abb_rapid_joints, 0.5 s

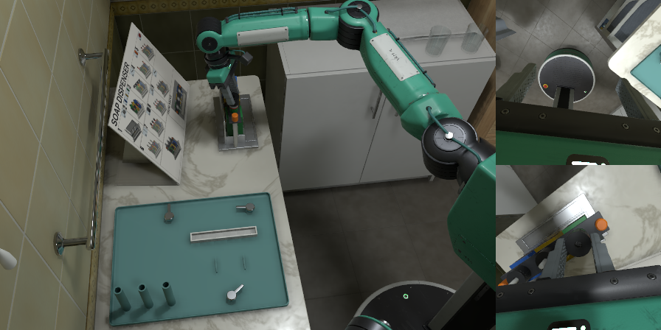R joints 64 106 -73 74 103 -99 -160, 263 -808 189, -18 20 -96, 78 63 -1, 33. L joints 104 13 -80 84 -78 104 -107, 578 -17 360, 0 0 -100, 0 -100 0, 110. Torso joints 638. Base. Camera 793 47 1175, -34 -50 -79, -83 56 0
T_ROB_R: MoveAbsJ [64.5,105.9,-72.6,74.2,103.4,-99.4,-159.7], vmax, fine, tool0;
T_ROB_R: g_MoveTo 33.1;
T_ROB_L: MoveAbsJ [103.8,13.2,-80.0,83.5,-77.8,104.3,-106.9], vmax, fine, tool0;
T_ROB_L: g_MoveTo 110.0;
Set_torso [637.7];
Set_base [0.0,0.0,0.0];

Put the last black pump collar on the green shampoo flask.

T_ROB_R: MoveAbsJ [64.2,105.8,-74.1,74.3,103.8,-97.8,-159.8], vmax, fine, tool0;
T_ROB_R: g_MoveTo 21.5;
